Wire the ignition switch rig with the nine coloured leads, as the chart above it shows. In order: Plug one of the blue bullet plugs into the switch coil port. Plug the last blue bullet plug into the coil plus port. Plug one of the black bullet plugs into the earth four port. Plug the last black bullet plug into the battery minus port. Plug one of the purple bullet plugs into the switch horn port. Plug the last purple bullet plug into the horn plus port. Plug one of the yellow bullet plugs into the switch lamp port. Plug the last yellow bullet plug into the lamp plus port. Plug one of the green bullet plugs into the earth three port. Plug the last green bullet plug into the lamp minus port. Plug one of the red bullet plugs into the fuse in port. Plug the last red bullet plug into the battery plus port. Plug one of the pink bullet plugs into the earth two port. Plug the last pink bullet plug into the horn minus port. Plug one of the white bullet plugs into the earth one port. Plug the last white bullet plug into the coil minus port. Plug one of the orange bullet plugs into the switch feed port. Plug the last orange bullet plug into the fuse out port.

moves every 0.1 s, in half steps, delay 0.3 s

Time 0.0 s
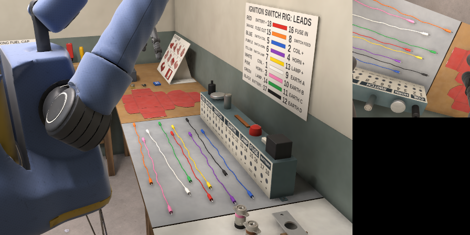C522 R471579646499600500452499588152t500408677i515590678m485590678e501481538

R497498500
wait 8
R496502499t500501500i500499500m500499500
R491528498t500509500i500491500m500491500
R486556495t500512500i500488500m500488500
R483574495t500511500i500489500m500489500
R481576497t500509499i500490499m500490499e528536522
R486548498t500507500i500489500m500489500
R491516498t500506500i500489500m500489500
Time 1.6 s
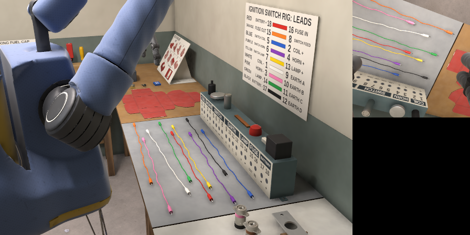C522 R469590645499600500453500588136t500420677i515579679m485579679e506486541

Rt500506500i500489500m500489500
Rt500507500i500489500m500489500
Rt500507500i500489500m500489500
Rt500508500i500489500m500489500
R497496500t500508500i500488500m500489500
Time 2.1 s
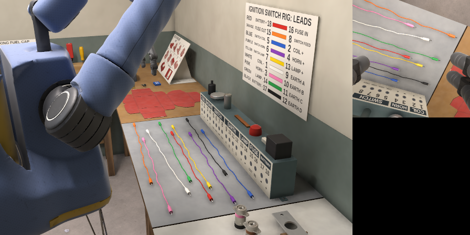C522 R468596645499600500453499588113t500429677i515564678m485564678e507489542

Rt500509500i500488497m500488497
Rt500509500i500488492m500488492
Rt500509500i500488486m500488487
Rt500509500i500488485m500488485
Rt500510495i500490489m500489489
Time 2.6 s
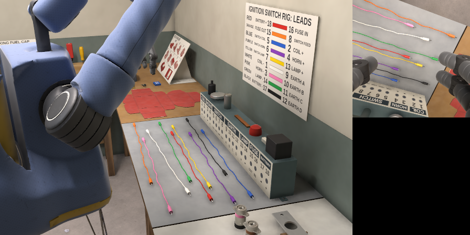C522 R468596645499600500453499588080t500442677i515544675m485545675e507489542

Rt500512490i500490495m500490494
Rt500512485i500491498m500491498 B500502499
Rt500512486i500489500m500489500 B498508498
Rt500510491i500495500m500495500 B497516495
Rt500508496i500495500m500495500 B495525492
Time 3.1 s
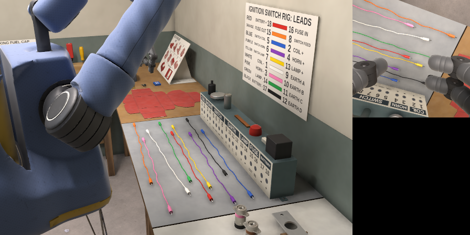C522 R468596645499600500453499588050t500457671i515529660m485529660e507489542

Rt500506499 B493534490
Rt500505500 B492543488
Rt500507500 B491550486
Rt500506500m500499500 B490555484
Rt500505500 B489560482
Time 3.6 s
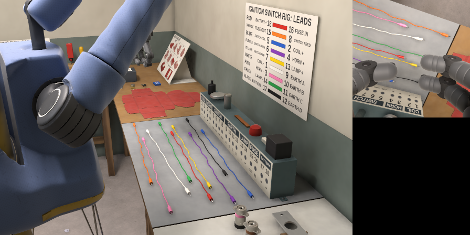C522 R462596654499600501455499589026t500472659i515520660m485520660e498489551

Rt500501499i500498499m500498499 B488565481
Rt500503498i500496499m500496499 B487568481
Rt500501500i500499500m500499500 B487570480
Rt500503499i500498499m500498499 B487571480
Rt500500501i500502501m500502501 B487570480
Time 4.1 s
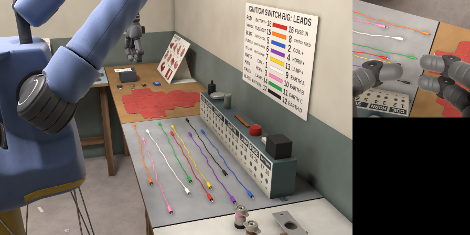C522 R452596673499600501461499592019t500477658i515519660m485519660e485489565

B487568480
B488565481
B489562482
B490556484
B490550486
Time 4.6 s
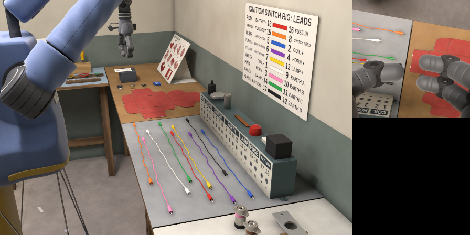C522 R441596698499600500468499595017t500479658i515519660m485519660e465489588

B492542488
B494534490
B495526492
B496517495
B498508498
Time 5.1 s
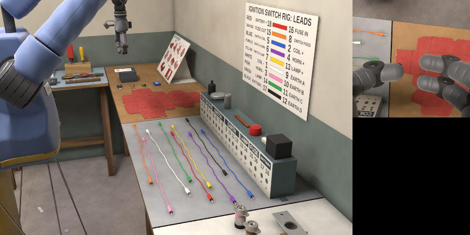C522 R434596717499600500473500596018t500479658i515519660m485519660e452489607

hold
hold
hold
hold
hold
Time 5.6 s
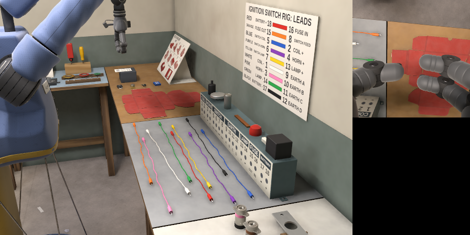C522 R433596721499600500474499596018t500479658i515519660m485519660e448489612

hold
hold
Re506498502
hold
R497500500e512494505
Re513494506
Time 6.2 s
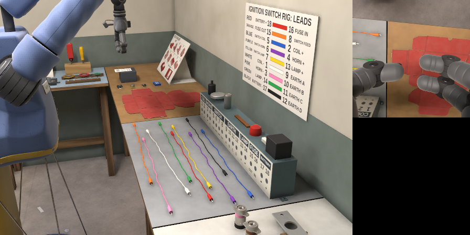C522 R433596721499600500474499596018t500479658i515519660m485519660e448489612

Re513490506
Re512492505
Re513488506
Re515488508
Re516486509
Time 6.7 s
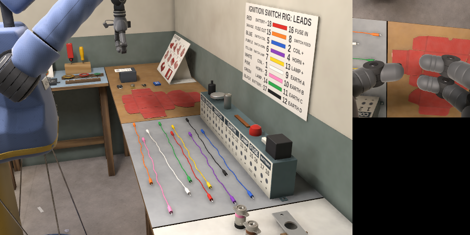C522 R433596721499600500474499597018t500479658i515519660m485519660e450486613

Re516486509
Re516484509
Re518484510
R497500500e518484510
Re516484512
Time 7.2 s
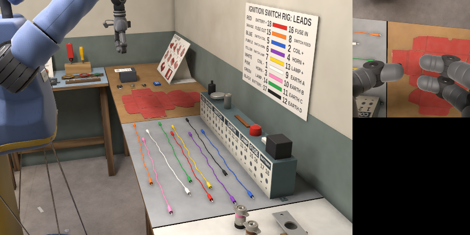C522 R433596721499600500474499597018t500479658i515519660m485519660e454481615

Re516484512
Re516482512
Re515482510
Re515484510
Re515486510
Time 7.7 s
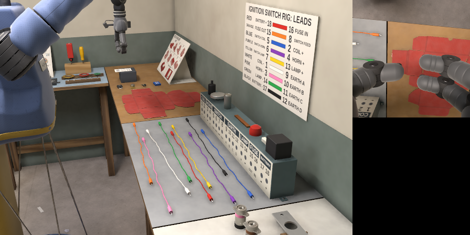C522 R433596721499600500474499597018t500479658i515519660m485519660e458476618

Re515486510
Re515484510
Re513484512
Re513484512
Re513484512
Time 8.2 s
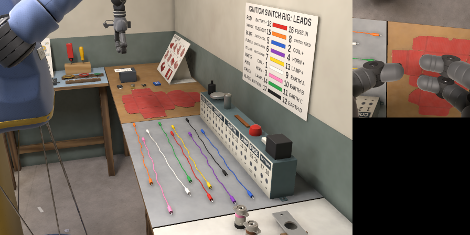C522 R433596721499600500474499597018t500479658i515519660m485519660e460472621

Re513484512
Re512484511
Re512486511
R499496499e512486511
Re512484511
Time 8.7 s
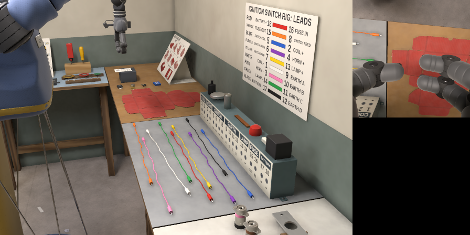C522 R433596721499600500474499597018t500479658i515519660m485519660e464466625

Re509484511
R496498499e508488509
Re506492508
Re507494507
Re506494505
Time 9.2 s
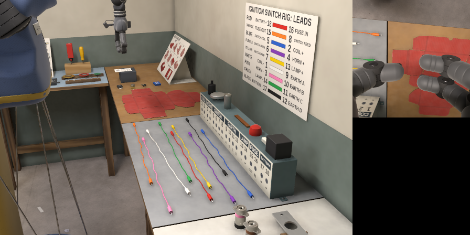C522 R433596721499600500474500597018t500479658i515519660m485519660e465462627

Re504496504
Re504498504
hold
Re504498501
R497496500
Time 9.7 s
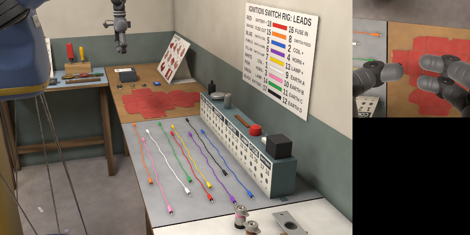C522 R433596721499600500474499597018t500479658i515519660m485519660e467460629

hold
hold
hold
R509506490
R523518480
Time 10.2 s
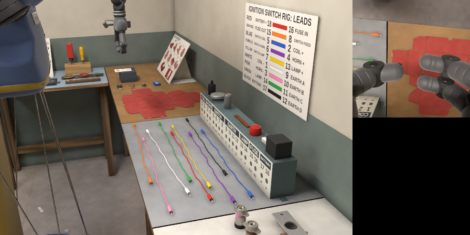C522 R433596721499600500474499597018t500479658i515519660m485519660e467459630

R542536465
R557552451
R572562441e544534453
R578566436e543536452
R581568433499502499500e544540448
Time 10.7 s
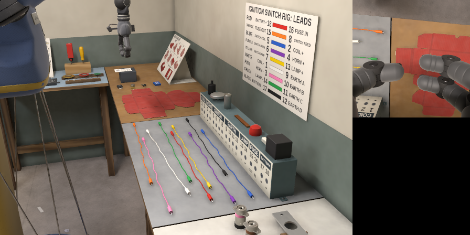C522 R439602716499600500474499597018t500479658i515519660m485519660e470462626

R578570433e544544448
R580570434e542544447
R580570434e539544447
R580572434501502499500e535546448
R580570434e532546449
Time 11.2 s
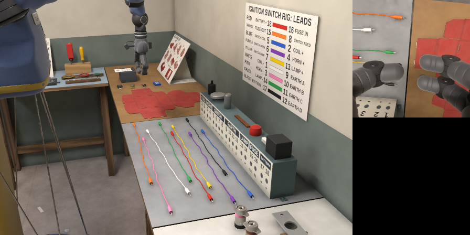C522 R461621699499600500475500597018t500479658i515519660m485519660e482471613

R581570436e531548450
R581568436e532556446
R580570437e537578434
R580570437500502497500e539600423
R578570436e532596424
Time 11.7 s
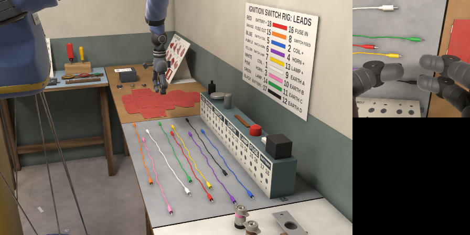C522 R483640681499600500476499597018t500479658i515519660m485519660e491483599

R576570436e523582435
R572568443e518586441
R564562450499502499500e513576452
R549552460
R533536475
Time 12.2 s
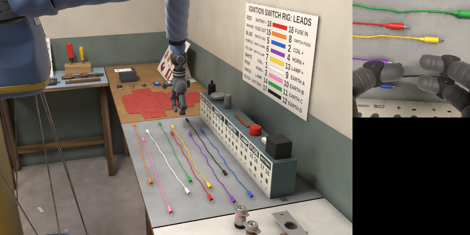C522 R505660664499600500477500597018t500479658i515519660m485519660e500504580

R516518488
hold
hold
hold
hold
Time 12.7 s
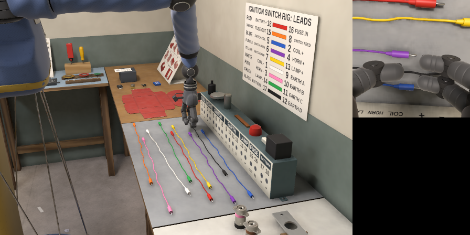C522 R515671656499600500477500597018t500479658i515519660m485519660e502516573

hold
hold
R496496504
hold
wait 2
R519504493e503526487
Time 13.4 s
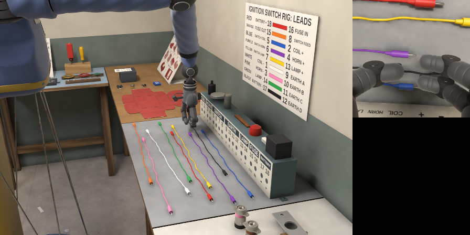C522 R515670657500600500477500597018t500479658i515519660m485519660e501516573

R543510488500502500500e503544479
R563518481500504500500e500542482
R568522483
R549534487500502497500
R522538493
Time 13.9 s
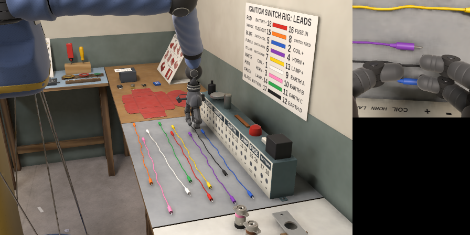C522 R521672655500600500478500598018t500479658i515519660m485519660e502520570

R496530478
R485512460
R480500447e503496454
R476500446e502492456
R480498453e500500455
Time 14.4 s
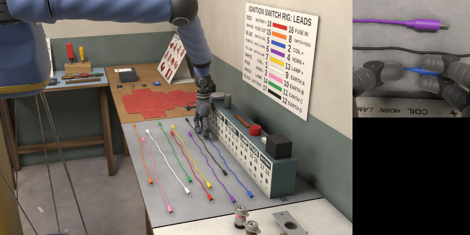C522 R529680648501600500480500598017t500479658i515519660m485519660e502527566

R482500463t500499501e499512456
R489500479e498518469
R495498493e500512492
hold
Rt500498502
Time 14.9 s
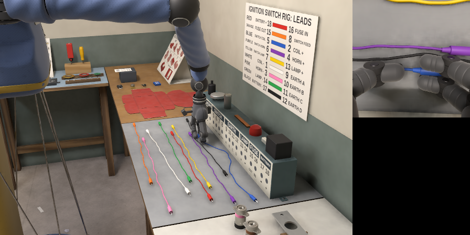C522 R525681637501600500479500598017t500480658i515520660m485519660e502527555

hold
hold
hold
hold
Rt500497502
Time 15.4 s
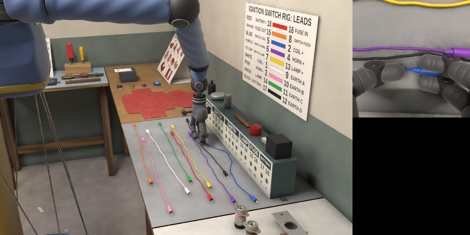C522 R525680637501600500480500598017t500480658i515520660m485519660e502527555

R497498500
R497486500500492500500
R497470503499482501500
R498466506499460501500e500486500
R496476507500438500500t500501499e500494497
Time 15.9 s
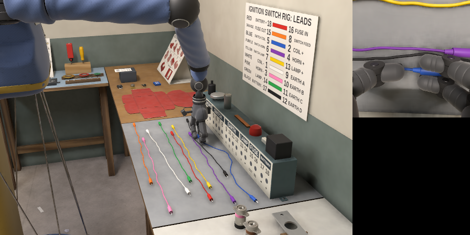C522 R525680637501600500479500598018t500479659i515520660m485519660e502527555

R496486504500426500500
R496490504499422501500t500502499e500498508
R498488509499420501500
R496494507500422500500e500502506
R496492507500422500500
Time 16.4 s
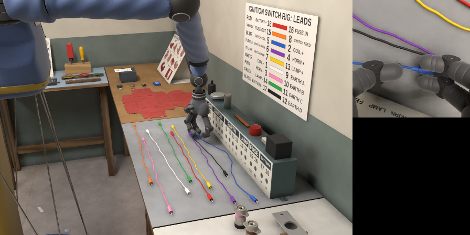C522 R524675638501600500435500576019t500478659i515520660m485519660e502522555

R495494503499422501500e500504506
R498492506500426500500e501518496
R497496503500432500500e501516496
R497494503500448500500
R495498503500466500500
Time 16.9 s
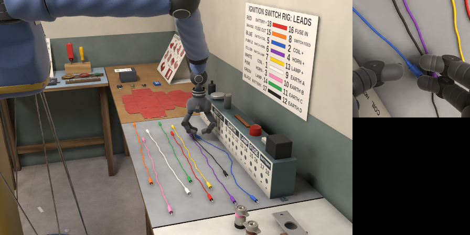C522 R524673639500600500401500514018t500479659i515520660m485519660e502520557

R497496503500484500500
hold
hold
hold
hold
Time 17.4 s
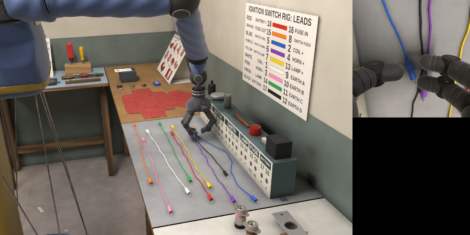C522 R524673640500600500402500480018t500479659i515520660m485519660e502520557

R500502503500486503500
R500508506500472506500
R502514504500460508500e500536506
R502518504501456511500
R501526501500466508500
R499528504502480504500t500504500i500496500m500496500
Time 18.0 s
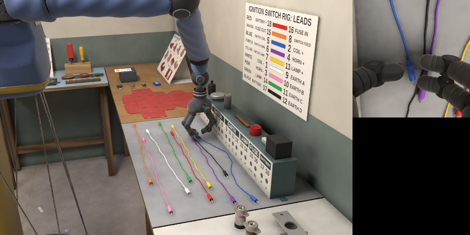C522 R524675640497600500406498467018t500479659i515520660m485519660e502520558

R497518503t500505500i500495500m500495500
Ri500495500m500495500
R497496500499500499500t500504500i500495500m500495500
Rt500503500i500495500m500495500
Rt500504500i500495500m500495500
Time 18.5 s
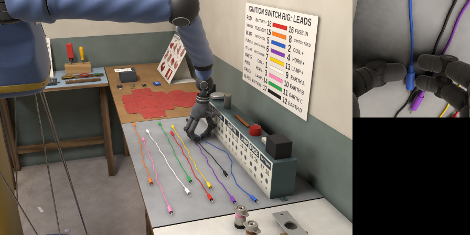C522 R525681641492600500415493447011t500483659i515516660m485516660e502526561

Rt500499500i500495500m500500499
Ri500495499
Rt500498499i500494499
Ri500494499
Ri500495500
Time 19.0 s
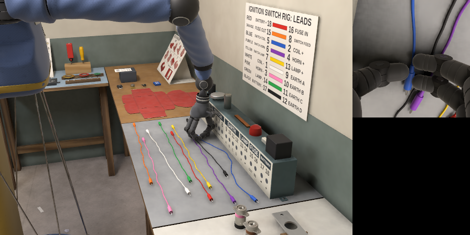C522 R525680641492600499415493447004t500485659i515510661m485512661e502526561

Rt500505498i500499499m500498499
R497494500500502500500m500497499
R497472500500506500500
R496448502500514500500i500499499
R493436507501536499500t500504498
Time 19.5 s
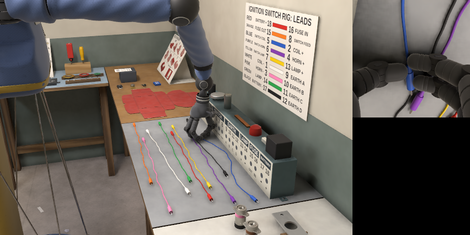C522 R525680641492600499415493447002t500485658i515505660m485513660e502526561

R491440510504558498500i500497498m500496498
R492448512504570498500t500505498m500495498e499502456
R494458513503574497500t500505497i500496498e498506466
R493470517503574497500t500506497m500494498e499516475
R492480515503574497500i500496498e499526477
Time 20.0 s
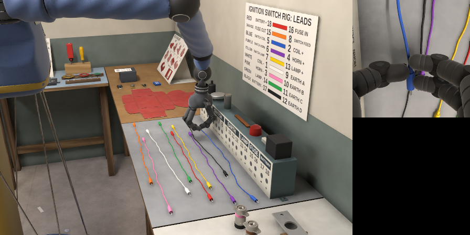C522 R524667642494600504403495477001t500486658i515506660m485513660e502522553

R494484513503574497500t500507497i500496498m500493497e497526479
R490492515501574496500t500508496i500495497e498530493
R490494515501574496500m500492496e499526499
R490498515500574497500t500509495i500494497e499530507
R492504515498574496500m500491496e498534509
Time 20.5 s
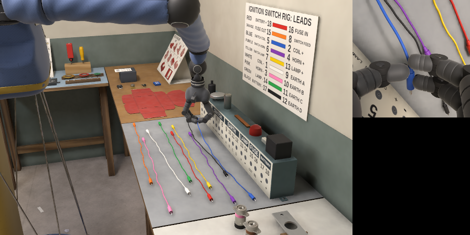C522 R523662645501600508410497544000t500486659i515505659m485513661e502525545

R500504518500572494500i500493496e498534520
R507514522498564496500t500510494m500490495e499534531
R516522525498554496500e500534543
R525526523499536499500t500511493i500493495m500489494
R528522520499518499500
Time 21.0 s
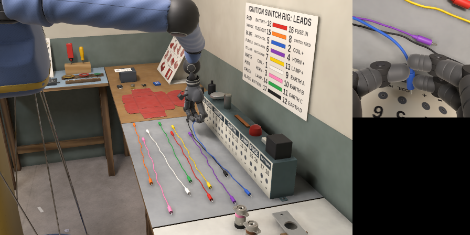C522 R522662649508600505457499590000t500487659i515504659m485513661e501532547

R518512510t500512492i500492495m500488494
R504502504501502499500
R499496501501500499500
Rt500509494i500495497m500491495
Rt500509495m500491496
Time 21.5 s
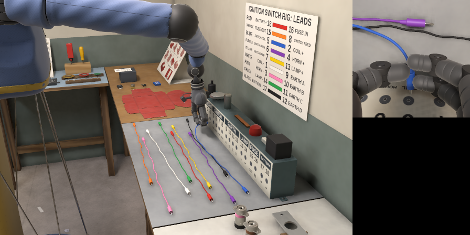C522 R528668653510600502479501598000t500487659i515504659m485513661e501539556

hold
R501498501500502500500
R506498502500508500500
R510498504500508500500
R512498505
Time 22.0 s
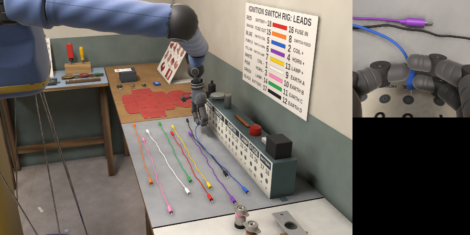C522 R528668654510599502479500598000t500487659i515504659m485513661e501539555

R510498504
R510498504
R509496502
hold
Rt500511493i500493496m500490495
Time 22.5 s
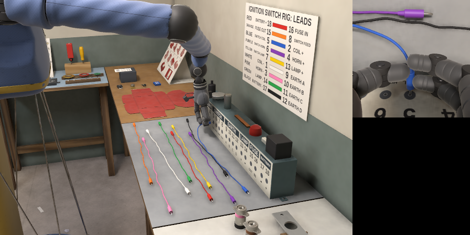C522 R532668654510600502483500599000t500487659i515504659m485513661e501539557

Rt500513492i500491495m500488494
Rt500515491i500490494m500487493
R506496502t500517489i500488493m500485492
R513496503t500519487i500487492m500483490
R519496506
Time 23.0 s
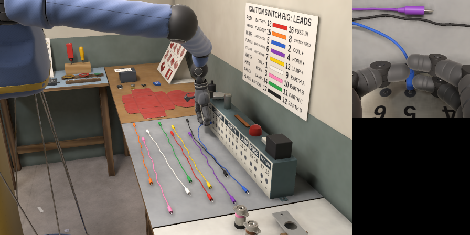C522 R532668654510599502483500599000t500487659i515504659m485513661e501539557

R522496506
R522494506
hold
R507496504
R499496501
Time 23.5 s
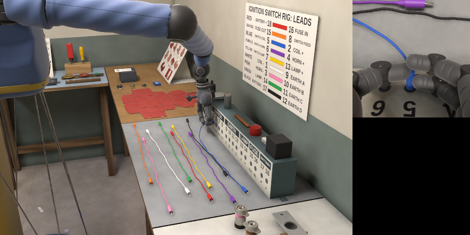C522 R535668655510600502483500598000t500487659i515503659m485513661e501540558

R494496500
hold
hold
Rm500483490
R497492500t500513491i500494495m500488493
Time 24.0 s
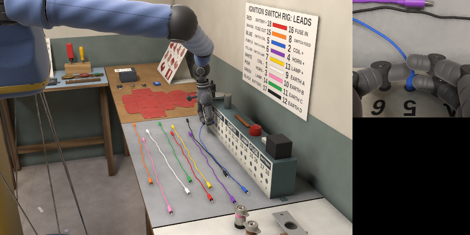C522 R535668655510599502483500599000t500487659i515503659m485513661e501540558

R495474490t500501496i500507499m500499497e502484491
R493456472500498500500t500493499i500516500m500506498e504468471
R499454432499496501500t500491499i500516501m500506498
R506470393499492504500
R511490370499492504500t500496501i500505501
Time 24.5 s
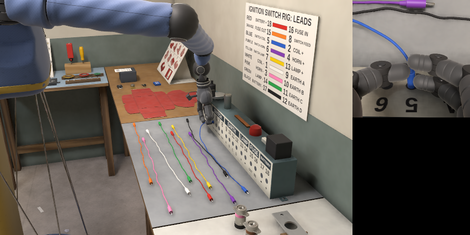C522 R534666654510600502483500598000t500488658i515507659m485514661e501538557

R509498369499494504500e484490389
R508500371499496504500e481488398
R508498373499496504500e477488399
R507498372499494504500e471492397
R505498371e469494403
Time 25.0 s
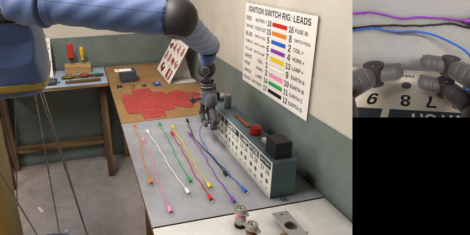C522 R536661624507600502477500597019t500479659i515520660m485520660e499532532

R505498371499496501500e465490404
R506500369497494503500
R507500372497494503500
R507498372499496504500
R505498371500496503500e457492422
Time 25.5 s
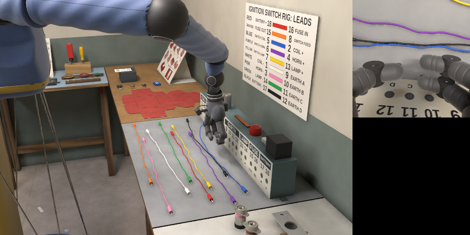C522 R539661589505600501472500596018t500479659i515520660m485520660e491528504

R508498371499496501500e456490426
R507500372499496501500e456492435
R505504374497494503500
R507512381
R501532397497496503500
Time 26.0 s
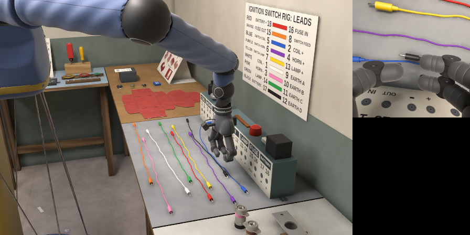C522 R541662555502600501468500595018t500479659i515520660m485520660e479525482

R503534425
R503530452
R499516477499498499500
hold
hold
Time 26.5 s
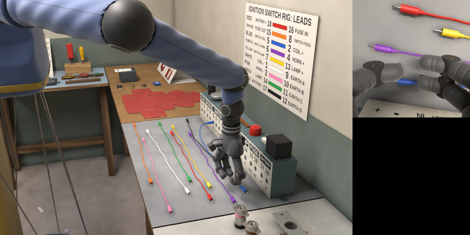C522 R543670527500600500465500594018t500479659i515520660m485520660e470528469

R499496501
R503498500e508498509
R523504501500504500500
R546510503500506500500
R562520502500506500500
